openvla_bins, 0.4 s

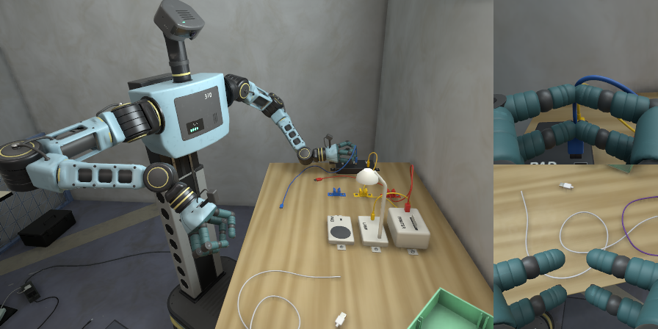R -41 189 653, 69 73 4, -41 43 -80, 16, tips 19 -16 109, 19 16 109, -19 16 109, -19 -16 109. L 468 -57 1197, 95 -9 -28, -20 49 -85, 0, tips 19 5 109, 19 -6 109, -19 -6 109, -19 6 109. Base. Camera 617, -11 -90 -43

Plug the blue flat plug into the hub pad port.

128 128 128 128 128 128 36 128 128 128 128 128 128 128 128 128 128 128 128 129 135 130 123 131 129 0 128 128 128 128 128 128 128 128 128 128 128 128 128 128 128
